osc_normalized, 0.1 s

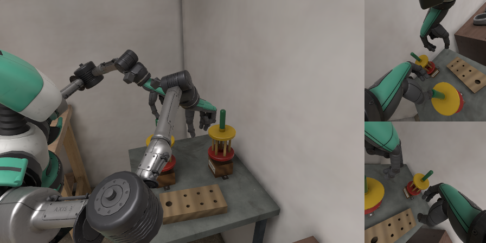R 582 -80 300, 1 0 -100, 90 44 1, 40, tips 15 19 124, 24 74 125, 7 75 125, -10 40 66, -21 39 60. L 511 55 312, 2 -3 -100, -94 35 -3, 34, tips 16 -23 124, 24 -72 126, 6 -72 126, -10 -40 66, -22 -39 60. Base. Camera 296 -659 687, 32 81 -48, 92 -39 -4

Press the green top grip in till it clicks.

[0.000, 0.000, 0.000, 0.000, 0.000, 0.000, 0.16, 0.000, 0.000, 0.000, 0.000, 0.000, 0.000, 0.000, 0.000, 0.000, 0.000, 0.000, 0.000, 0.000, 0.000, 0.000, -0.002, -0.001, -0.004, 0.000, 0.000, 0.000, 0.21, -0.004, 0.006, -0.001, 0.000, 0.000, 0.000, 0.000, 0.000, 0.000, 0.000, 0.000, 0.000, 0.000, 0.000, 0.000, 0.000, 0.000, 0.000]
